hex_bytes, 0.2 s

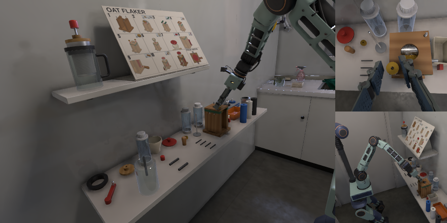R 245 292 872, -44 85 29, 55 -1 84, 36. Base. Camera 480, -4 33 94, 99 11 0

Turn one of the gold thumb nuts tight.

7FA80E80785E651764BD1800800800
